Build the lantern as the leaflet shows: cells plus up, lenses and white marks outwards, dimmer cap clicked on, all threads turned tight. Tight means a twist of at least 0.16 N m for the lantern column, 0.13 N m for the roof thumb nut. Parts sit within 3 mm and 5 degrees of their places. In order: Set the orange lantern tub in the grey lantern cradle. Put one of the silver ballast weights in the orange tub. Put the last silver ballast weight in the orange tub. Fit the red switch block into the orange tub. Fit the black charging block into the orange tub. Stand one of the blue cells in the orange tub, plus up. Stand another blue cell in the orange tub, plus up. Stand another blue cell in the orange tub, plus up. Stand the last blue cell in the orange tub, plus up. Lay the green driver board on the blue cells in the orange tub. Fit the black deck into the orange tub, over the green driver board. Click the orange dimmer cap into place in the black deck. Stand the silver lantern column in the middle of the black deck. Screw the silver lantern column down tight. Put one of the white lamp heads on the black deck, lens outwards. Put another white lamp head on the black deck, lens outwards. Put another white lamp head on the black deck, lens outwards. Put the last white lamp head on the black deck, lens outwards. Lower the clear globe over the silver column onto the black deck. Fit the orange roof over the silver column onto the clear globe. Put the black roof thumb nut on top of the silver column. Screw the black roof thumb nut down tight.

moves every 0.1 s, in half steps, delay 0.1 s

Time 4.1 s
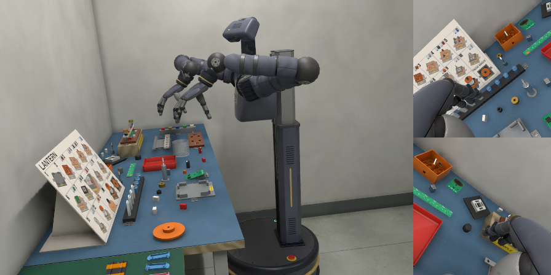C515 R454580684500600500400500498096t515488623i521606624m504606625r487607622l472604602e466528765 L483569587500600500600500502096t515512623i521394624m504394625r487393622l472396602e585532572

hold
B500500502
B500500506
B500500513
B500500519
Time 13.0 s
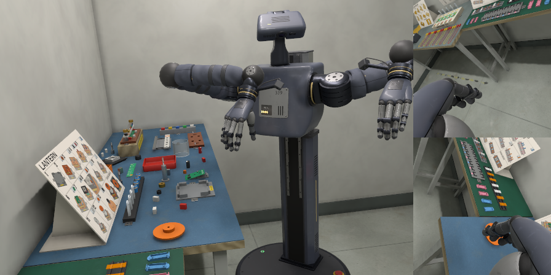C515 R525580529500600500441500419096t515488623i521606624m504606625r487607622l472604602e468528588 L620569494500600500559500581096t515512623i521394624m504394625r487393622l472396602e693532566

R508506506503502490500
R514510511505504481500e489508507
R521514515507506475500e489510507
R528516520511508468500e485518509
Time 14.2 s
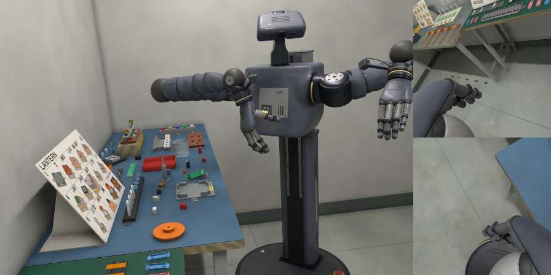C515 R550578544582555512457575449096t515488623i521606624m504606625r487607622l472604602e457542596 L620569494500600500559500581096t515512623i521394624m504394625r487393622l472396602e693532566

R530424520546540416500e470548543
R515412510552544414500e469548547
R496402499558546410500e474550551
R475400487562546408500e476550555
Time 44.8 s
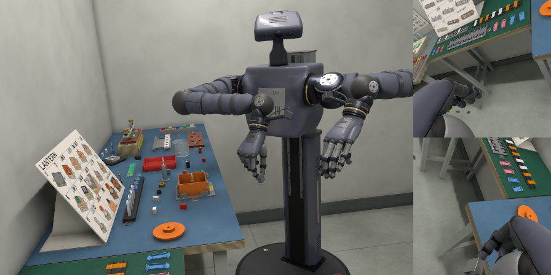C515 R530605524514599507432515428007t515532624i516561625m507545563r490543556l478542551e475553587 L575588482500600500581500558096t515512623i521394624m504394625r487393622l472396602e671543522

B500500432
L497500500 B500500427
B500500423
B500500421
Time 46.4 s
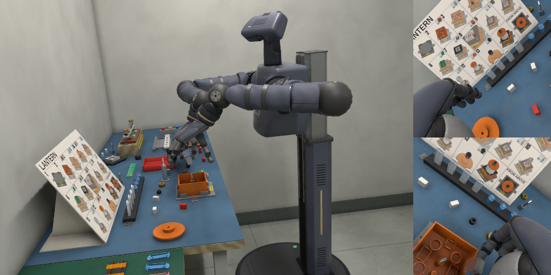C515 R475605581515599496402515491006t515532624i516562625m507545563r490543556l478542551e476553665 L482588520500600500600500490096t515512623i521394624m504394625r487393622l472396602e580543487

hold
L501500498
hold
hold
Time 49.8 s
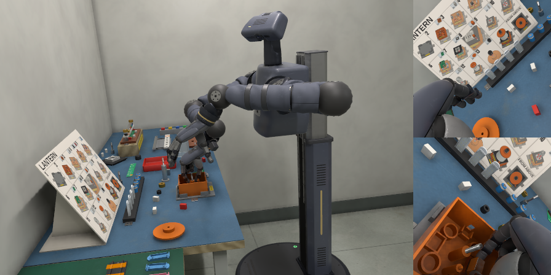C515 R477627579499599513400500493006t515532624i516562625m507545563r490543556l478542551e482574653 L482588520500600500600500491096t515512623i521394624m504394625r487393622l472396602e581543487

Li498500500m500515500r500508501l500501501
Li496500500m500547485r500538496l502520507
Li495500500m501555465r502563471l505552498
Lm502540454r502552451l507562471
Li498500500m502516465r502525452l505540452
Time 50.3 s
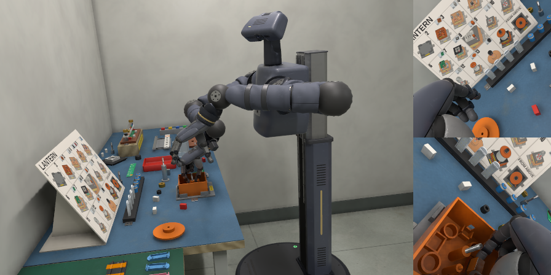C515 R477627579499599513400500493006t515532624i516562625m507545563r490543556l478542551e482574653 L482588520500600500600500491080t515512623i517394624m504440609r487435615l474421609e581543487

Lr501504474l502512464
Ll500499483
hold
Rt501506499i501494498 L500498500t500492501i500508501r500500498l500500497
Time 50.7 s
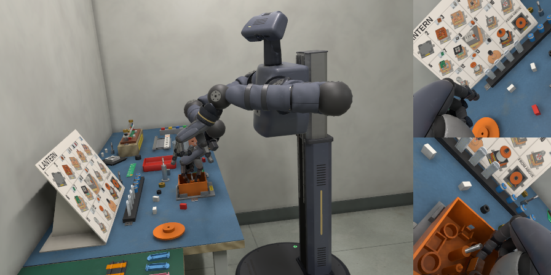C515 R477627579499599513400500493006t515532624i516562625m507545563r490543556l478542551e482574653 L482588520500600500600500491072t515512623i515395624m506456575r490460567l478461561e581543487

Rt500501500i500499500 L500496500t500488501i500511501r500500499
R500498500t500499500i500502500 L500494500t500486501i500512501
Rt500498500i500503500 Lt500487500i500513500
R500490500t500496500i500504500 Lt500487500i500514500
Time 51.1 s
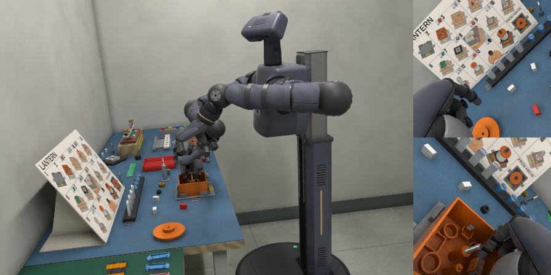C515 R477627579499599513400500493009t515531624i516564625m507545563r490543556l478542551e482574653 L482588520500600500600500491052t515499624i515407625m506456575r490460566l478461560e581543487

R502478501t500493500i500506500m500499503r500499502l500499501 L500500503t500487500i500512500
R499460502m500499507r500498505l501497503 Lt500488500i500513500
R493440502t500496500i499503500m500498507r500499504l501498505 Lt500490500i500507500
R476436517500502500500m500499507r501497504 Lt500493500i500505500
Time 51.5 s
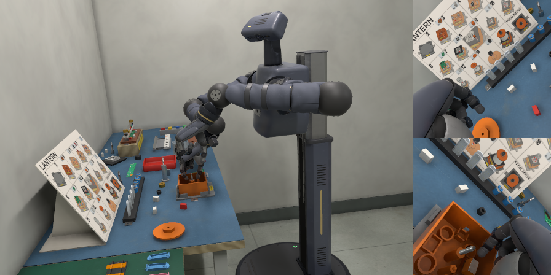C515 R477621579499599513400500493018t515524624i516570625m507544568r490542559l478539553e481571653 L482588520500600500600500491028t515483624i515425625m506456575r490460566l478461560e581543487

R452444543498502499500t500499500r500498504l500500502e474448551 Lt500498500i500503500
R442456571498502499500i500501500l500500502e468440580 Lt500502500i500501500
R451464589497504500500m499501502r500500502e473440594 Lt501491498i501511498m500500498r500500499l501499499
R464472597r500500502l501500502e481448603 L495504519t500498500i500501500m500501500r500499500l501500500
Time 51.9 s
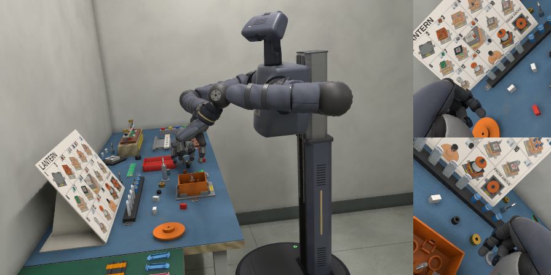C515 R467610590499599512400500494019t515523624i515571625m507543573r490540564l478539557e475559668 L482588520500600500600500491023t515480624i516428625m506456574r490460566l478461560e581543487

R473474602498502499500e490464608 L485514547497500500500t500489498i500509498m500500499r500500499l500500499
R478478606498504499500r500501502l500500502 L476524573497502500500t499503501i499495501m500500501r500500501l500500501
R481480606498504499500 L469526591497502500500i499496501
R485480607498502499500l500500501 L466522599494502501500
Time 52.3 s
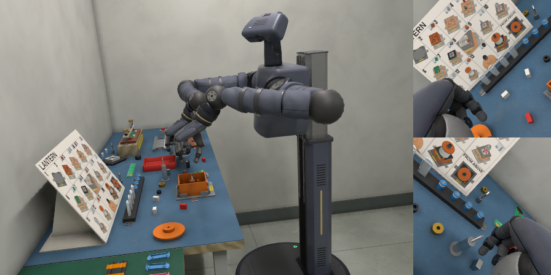C515 R462604612499600510400500497020t515523624i515572625m506544574r490540566l479539559e475554692 L478591531500600499599500490015t515474624i515432625m506456574r490460566l479461559e567553485

R490482608498502499500e524488613 L467520600e378570514
R492484607497504500500e534488610 L467520600497502500500r500500499e378566527
R495484607e544490611 L469520601494502501500e376564538
R500486608498504499500e554494608 L467522600
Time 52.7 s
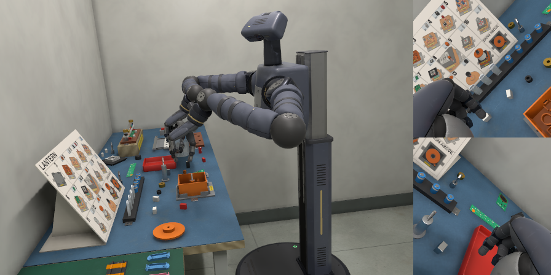C515 R460600635499600508400500499020t515523624i515572625m506544574r490540566l479539559e482552716 L471596553499600496599500488020t515477625i515429626m506456574r490460566l479461560e541568491

R500486608e563494606 L467520600496502502500
R501486609498502499500e576498606 L469522598497502500500
R505486608497502500500e585504598 L469522598494502501500
R508488607497504500500 L469524598
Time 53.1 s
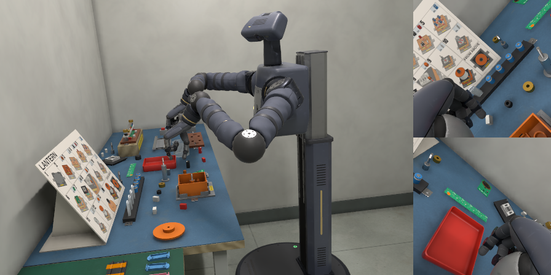C515 R460597659500600506400500501020t515523624i515572625m506544574r490540566l479539559e499552739 L464601574499600493599500487020t515478625i515429626m506456574r490460566l479461560e517577506

R510490608 L467524600496502502500
R511488607498504499500 L469526598
R514488607 L469526598497502500500
R516488606497502500500 L468530596496502502500e446512588
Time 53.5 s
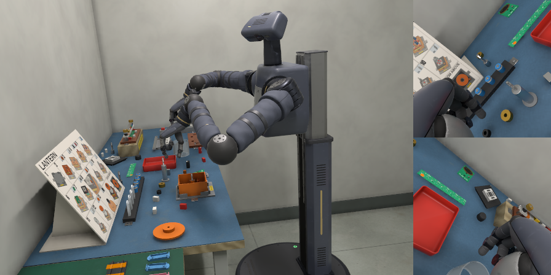C515 R462595682500600504400500503020t515523624i515572625m506544574r490540566l479539559e523552755 L458606596499599490599500486020t515478625i515429626m506456574r490460566l479461560e502583525

R519488606497504500500 L470534594496502502500e455508587
R522488606 L473534587496502502500
R525488606500504500500 L476534573
R529490604497504500500 L484526549
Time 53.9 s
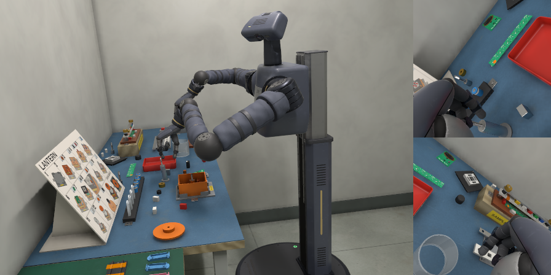C515 R467592706500600503400500505020t515523624i515572625m506544574r490540566l479539559e550552762 L451613616498599486599500485020t515478625i515429626m506456574r490460566l479461560e494585543

R533488602 L495512519
R541488598497502500500e606504494
R548490596e602510485
R550490587498504499500e589510482 L500500500
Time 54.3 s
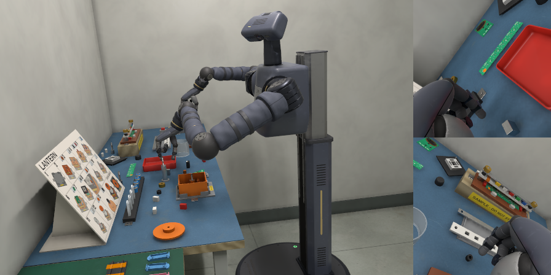C515 R475590727500600501400500507020t515523624i515572625m506544574r490540566l479539559e574552761 L450616620498599486599500485020t515478625i515429626m506456574r490460566l479461560e494586546

R550492572498504499500e573508480
R536496548
R518498520
hold
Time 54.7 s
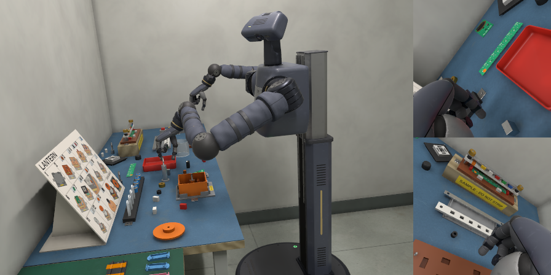C515 R484589741500600500400500509020t515523624i515572625m506544574r490540566l479539559e585554758 L450616620498599486599500485020t515478625i515429626m506456574r490460566l479461560e494586546

R498500499500500500500
hold
hold
hold
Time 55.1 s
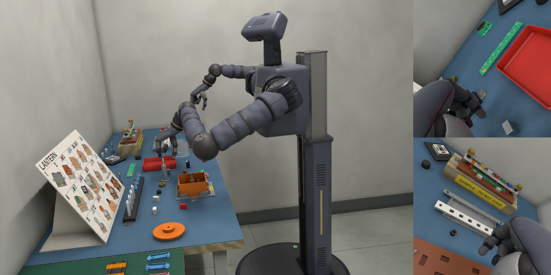C515 R484589741500600500400500509020t515523624i515572625m506544574r490540566l479539559e585554758 L450616620498599486599500485020t515478625i515429626m506456574r490460566l479461560e494586546

hold
R500500497
hold
hold
R500500500
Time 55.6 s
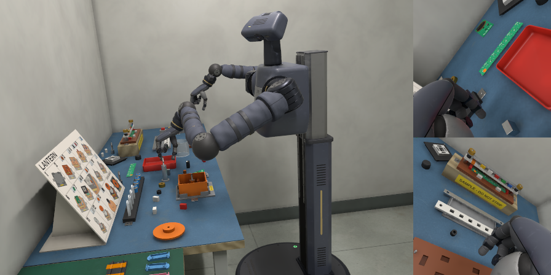C515 R484589741500600500400500509020t515523624i515572625m506544574r490540566l479539559e585554758 L450616620498599486599500485020t515478625i515429626m506456574r490460566l479461560e494586546

hold
L500504500
L495524506500494500500
L491546511500488500500
L492552509
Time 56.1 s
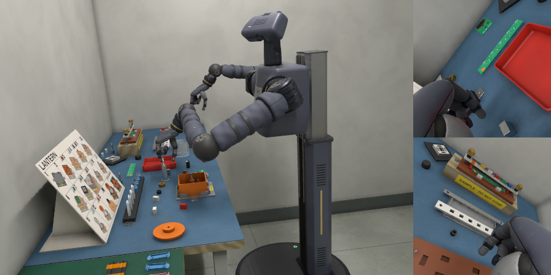C515 R484589741500600500400500509020t515523624i515572625m506544574r490540566l479539559e585554758 L449621621499599486599500489020t515478625i515429626m506456574r490460566l479461560e494588548

L496546502
L500534500e506508499
L500526500
L500512500
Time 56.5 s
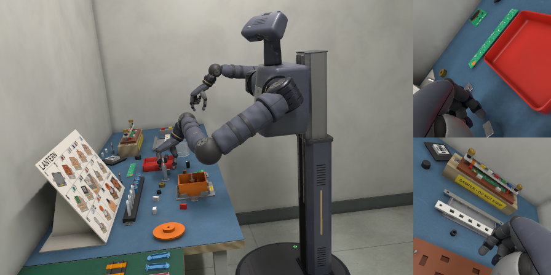C515 R484589740500600500400500509020t515523624i515572625m506544574r490540566l479539559e585553758 L448629622498599486600500490020t515478625i515429626m506456574r490460566l479461560e496591548

hold
L500500500
hold
Lt500495500i500505500
L500502500t501487500i501513500
Lt500492500i500509500
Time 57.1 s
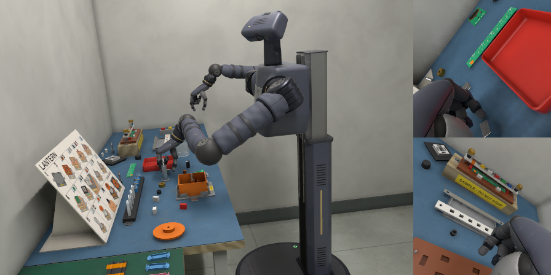C515 R484589741500600500400500509020t515523624i515572625m506544574r490540566l479539559e585553758 L448629622499599486600500490016t515475625i515432626m506456574r490460566l479461560e496591548

Lt501493498i501506498m500500499l500500499
Lt501490497i502510497m500500497r500500497l500500497
Lt501485495i502514495l501500497
Lm500500497r500500497
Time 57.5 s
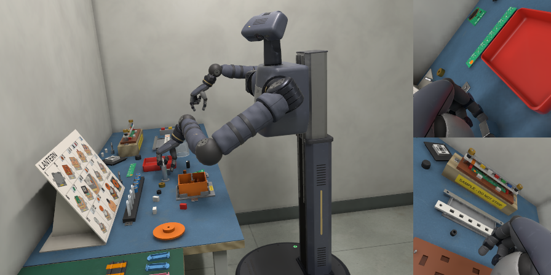C515 R484589741500600500400500509020t515523624i515572625m506544574r490540566l479539559e585553758 L448630622499599486600500490007t515469624i516438625m507456573r490460565l478461559e496591548

Lm500500497r500500497l501499497
L500498500m500500497
L500486500m500500497r500500497l500500498
L500470500m500500497r500500497l500500498
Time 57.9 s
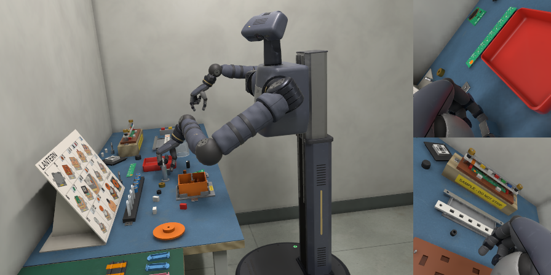C515 R484589741500600500400500509020t515523624i515572625m506544574r490540566l479539559e585553758 L448630622499599486600500490006t515468624i515438625m507456569r490460561l479460555e496591548

L500452500
L503438497m500500497r500499498l500499498
L510424482501496498500
L518418463504494495500m500500497r500499498l500499498e493466471
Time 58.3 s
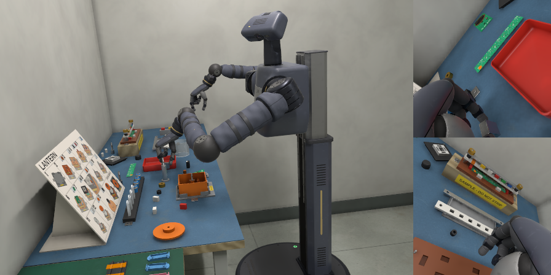C515 R484589741500600500400500509020t515523624i515572625m506544574r490540566l479539559e585553758 L449618621499599487600500490006t515468624i515438625m507456565r490460558l479459553e493586548

L529432439506494492500
L537452419508494494500
L542470408508494494500m500499499r499498499
L544480405506494492500e543484406
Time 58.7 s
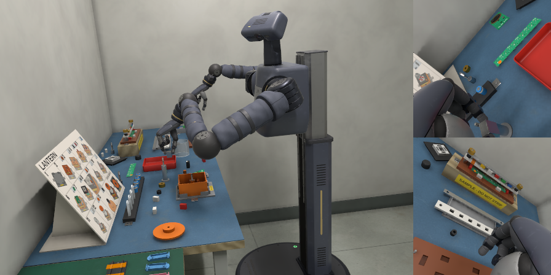C515 R484589741500600500400500509020t515523624i515572625m506544574r490540566l479539559e585553758 L455605607503600492600497495006t515468624i515438625m507456563r490459556l478459551e498583533

L547488404506494492500e552470398
L547494404508492494500e565478401
L546502403508492494500e579490407
L546508403508494494500
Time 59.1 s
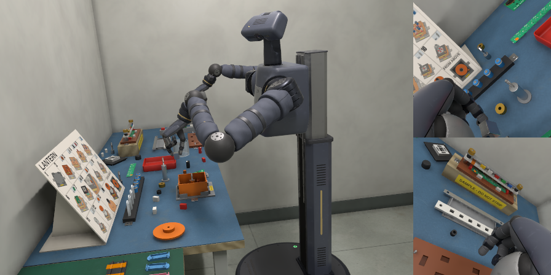C515 R484589741500600500400500509020t515523624i515572625m506544574r490540566l479539559e585553758 L465603587508600498600492500006t515468624i515438625m507455563r490457556l478459551e511579512

L546514406508494494500
L543524409508494494500
L536544424506494492500
L527560445505494494500
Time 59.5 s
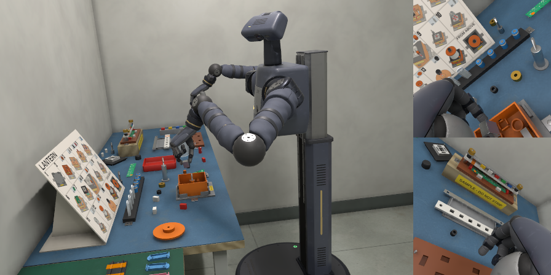C515 R484589741500600500400500509020t515523624i515572625m506544574r490540566l479539559e585553758 L475607567512599504599488504006t515468624i515438625m507455563r490457556l478459551e534576496

L514562470
L503554490
L500542500
L499530502
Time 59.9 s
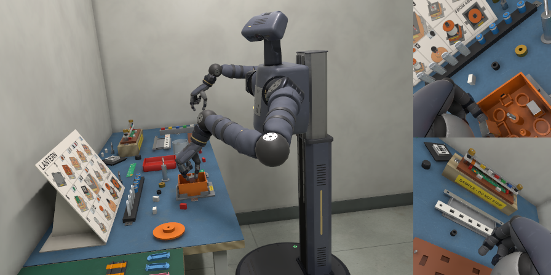C515 R484589741500600500400500509020t515523624i515572625m506544574r490540566l479539559e585553758 L478620562514599506599486505006t515468624i515438625m507455563r490457556l478459551e541578493

L500516500
hold
hold
hold
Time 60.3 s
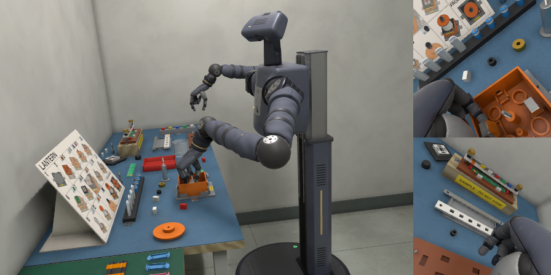C515 R484589741500600500400500509020t515523624i515572625m506544574r490540566l479539559e585553758 L477623562514599506599486505006t515468624i515438625m507455563r490457556l478459551e542578493

L500502500503500500500
L499506502
L499508502503500500500
L499508502
L498506499
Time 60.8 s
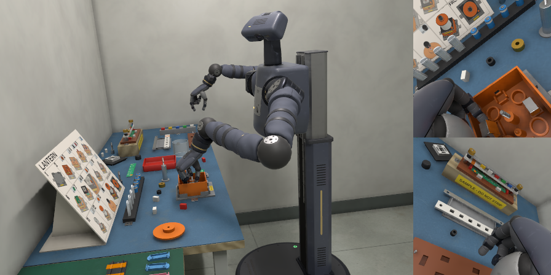C515 R484589741500600500400500509020t515523624i515572625m506544574r490540566l479539559e585553758 L477624562514599508599485505006t515468624i515438625m507455563r490457556l478459551e542579493

L497504497
L498502496
L500504500495498503500
L503506505485498509500
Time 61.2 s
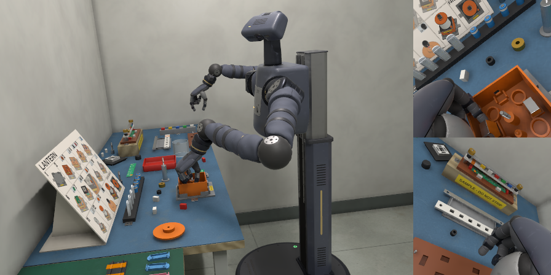C515 R484589741500600500400500509020t515523624i515572625m506544574r490540566l479539559e585553758 L477625561514599507599486505006t515468624i515439625m507455563r490457556l478459551e542579493

L504510508480498512500
L505512509480498512500
L505510507483500512500
L505508507484500510500
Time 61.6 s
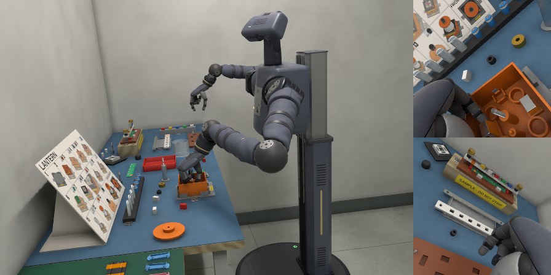C515 R484589741500600500400500509020t515523624i515572625m506544574r490540566l479539559e585553758 L478627563505600494600495508007t515468624i515439625m507455563r490457556l478459551e539584496

L503506505489500507500
hold
hold
L500500500t502489497i502510497
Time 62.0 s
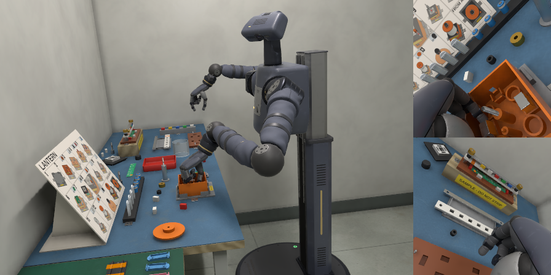C515 R484589741500600500400500509020t515523624i515572625m506544574r490540566l479539559e585553758 L478628563501599488600500508007t515468624i515439625m507455563r490457556l478459551e538586498

Lt501496499i501504499
L500498500t500501500i500499500
L500496500t500502500i500498500
L500486500t500503500i500497500
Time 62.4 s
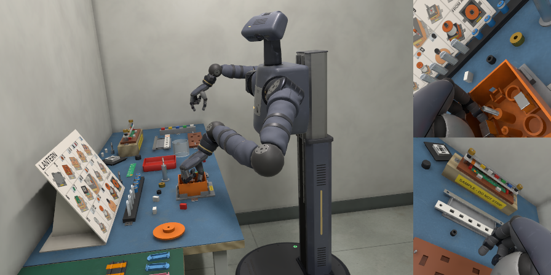C515 R484589741500600500400500509020t515523624i515572625m506544574r490540566l479539559e585553758 L478628563501599488600500508009t515470624i516437625m507455563r490457556l478459551e538586498

L500470500t500504500i500496500
L500450500t500506500i500494500m500501505r500502503l501502502
L501436508500504500500t500505500i500495500m500502507r500502506l501502505
L500446547500520500500i499496500m500502507r500501505l500501504
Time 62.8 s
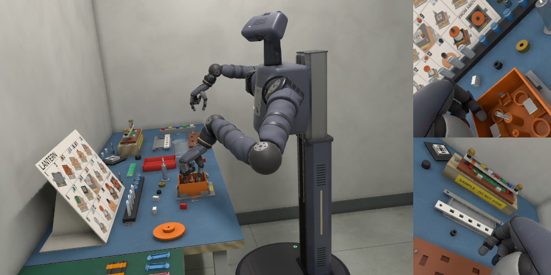C515 R484589741500600500400500509020t515523624i515572625m506544574r490540566l479539559e585553758 L478619563501599488600500508016t515475624i516432625m507456565r490459557l479460552e536584498

L500464585501536498500m499500506r500500503l500500503
L500480611501546498500t500501500m499499505r500500502l500500502
L501490619503550500500m500500502r500500502
L501494622503550500500m500500502r500500502l500500502
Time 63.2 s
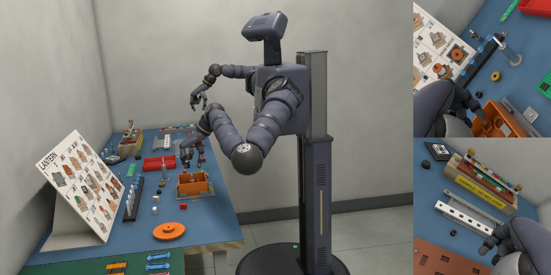C515 R484589741500600500400500509020t515523624i515572625m506544574r490540566l479539559e585553758 L478612586498599489597499475020t515477624i515428625m506457573r490459563l478461557e520588509

L501496619503550500500r500500502e433512569
L501496619503550500500r500500502l501500502
L502498621504550498500r500500502
L501500622504550498500
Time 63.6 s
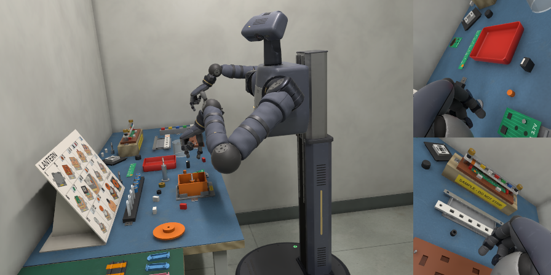C515 R484589741500600500400500509020t515523624i515572625m506544574r490540566l479539559e585553758 L479611609495600491584499445020t515477624i515428625m506457574r490459565l479461559e509590521

L499502621504550498500
L499502621504550498500
L501502619504550498500
L501504619504550498500
